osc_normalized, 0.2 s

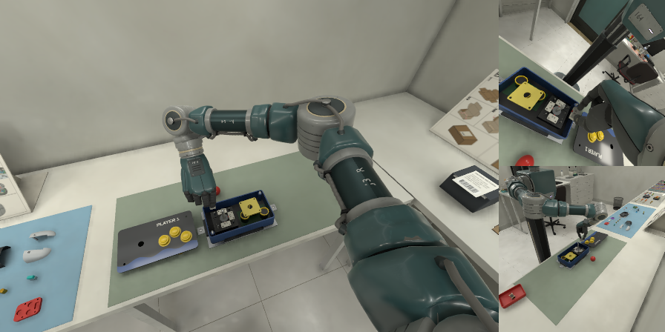R 485 -47 123, -2 0 -100, -100 0 2, 2, tips 15 35 125, 16 60 126, 7 44 68, -10 41 61, -21 40 55. Base. Head -20 46. Camera 130 -31 607, 65 -24 -72, -34 -94 0

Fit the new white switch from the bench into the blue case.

[-0.052, -0.014, -0.117, 0.001, -0.009, -0.012, 1.00, 0.000, 0.000, 0.000, 0.000, 0.000, 0.000, 0.000, 0.000, 0.000, 0.000, 0.000, 0.000, 0.000, 0.000, 0.000, 0.000, 0.000, 0.000, 0.000, 0.000]
